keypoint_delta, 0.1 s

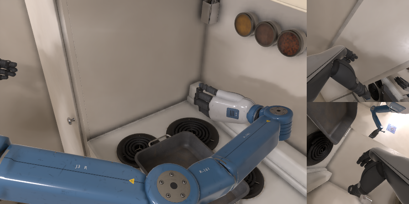R 240 656 879, 0 23 97, -100 5 -1, 99, tips 21 6 177, 30 126 178, 6 127 178, -18 128 173, -39 130 154. L -581 605 962, 95 26 -16, -12 -14 -98, 136, tips 21 15 175, 30 -148 177, 6 -149 178, -18 -150 173, -40 -147 146. Camera 911, 0 61 79, 100 0 0

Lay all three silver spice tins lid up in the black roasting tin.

R507500497515495490526470514t500500500i500501500m500500500r500500500l500501500 L500500500500500500500500500
